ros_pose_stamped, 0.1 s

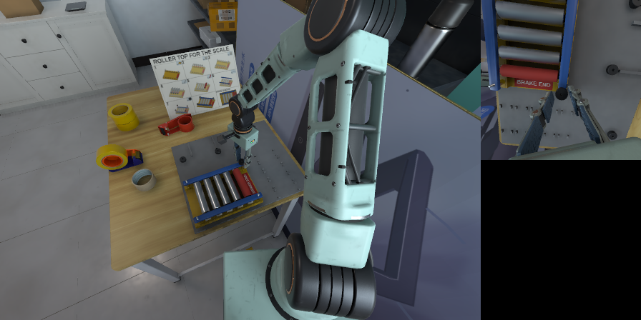R 477 96 82, 0 1 -100, 75 66 0, 37. Camera -6 131 735, 59 -3 -80, -6 -100 0
pose: {position: {x: 0.4768, y: 0.0963, z: 0.0823}, orientation: {x: -0.414, y: -0.910, z: -0.003, w: 0.001}}
gripper: {position: 0.0365}

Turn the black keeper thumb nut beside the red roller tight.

pose: {position: {x: 0.4770, y: 0.0971, z: 0.0825}, orientation: {x: -0.185, y: -0.983, z: -0.002, w: 0.001}}
gripper: {position: 0.0000}
